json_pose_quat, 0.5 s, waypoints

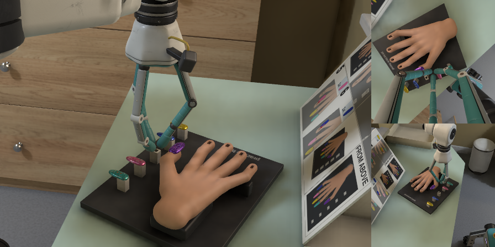R 508 -108 85, 0 0 -100, -100 -4 0, 6, tips 0 -10 199, 8 5 200, -8 5 200. Camera 513 -759 509, 6 86 -51, 100 -4 4
{"arm": {"position": [0.508, -0.108, 0.085], "rotation": [0.002, -0.720, 0.694, -0.001], "gripper": 0.006, "thumb": [0.000, -0.010, 0.199], "index": [0.008, 0.005, 0.200], "middle": [-0.008, 0.005, 0.200]}}

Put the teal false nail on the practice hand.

{"arm": {"position": [0.452, -0.139, 0.075], "rotation": [0.002, -0.956, 0.293, -0.001], "gripper": 0.029, "thumb": [0.000, -0.021, 0.200], "index": [0.018, 0.011, 0.200], "middle": [-0.019, 0.011, 0.200]}}
